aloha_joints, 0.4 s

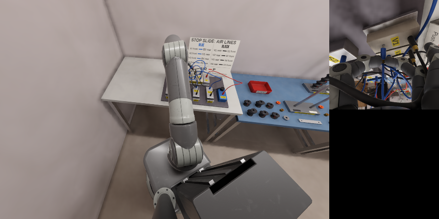R joints 18 52 -11 64 -45 87 12, 611 -384 903, -31 -36 -88, 58 -81 12, 4, tips 0 -16 159, 30 95 176, 0 11 162, -30 95 176. Torso joints 689. Base. Head -27 57. Camera 2 125 1545, 48 -25 -84, -45 -89 0
[0.317, 0.909, -0.193, 1.125, -0.780, 1.511, 0.218, 0.03, 0.000, -0.016, 0.159, 0.030, 0.095, 0.176, 0.000, 0.011, 0.162, -0.030, 0.095, 0.176, 0.689, 0.000, 0.000, 0.000, -0.470, 0.997]

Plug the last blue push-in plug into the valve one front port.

[0.436, 0.858, -0.091, 1.148, -0.626, 1.435, 0.132, 0.00, 0.000, 0.004, 0.145, 0.030, 0.094, 0.176, 0.000, -0.019, 0.139, -0.030, 0.094, 0.176, 0.689, 0.000, 0.000, 0.000, -0.470, 0.997]
